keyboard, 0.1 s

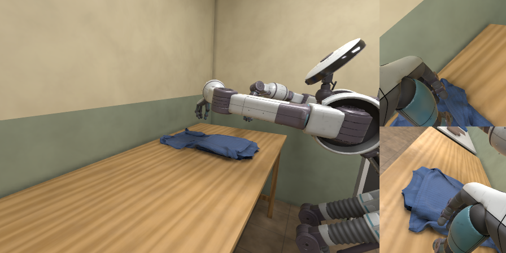R 447 280 1360, 0 100 1, -70 1 -71, 28, tips 22 34 153, 30 82 155, 6 82 155. L 104 282 1435, 0 100 -1, 66 -1 -75, 28, tips 21 -34 153, 30 -82 155, 6 -82 155. Base. Camera 454, 0 24 97, 100 0 0

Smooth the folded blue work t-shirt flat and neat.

R> d3 f2 s1 q1 x1 L> d1 f3 w6
